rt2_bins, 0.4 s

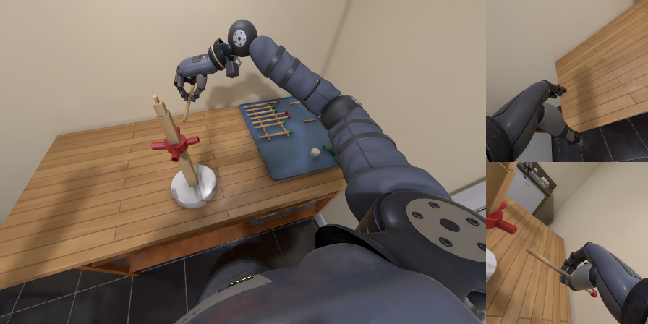R 619 -79 236, 24 27 -93, 32 88 34, 5, tips 14 37 125, 20 57 125, 4 57 124, -10 40 66, -21 39 60. L 380 420 234, 0 0 -100, -100 0 0, 96, tips 15 12 123, 21 -106 124, 4 -106 125, -13 -107 122, -28 -104 102. Base. Camera 119 -31 507, 56 -26 -78, -42 -91 0

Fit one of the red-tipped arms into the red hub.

0 121 156 138 127 122 165 255 128 128 128 128 128 128 128 128 128 128 128 128 128 128 128 128 128 128 128 128 128 0 128 128 128 128 128 128 128 128 128 128 128 128 128 128 128 128 128 128
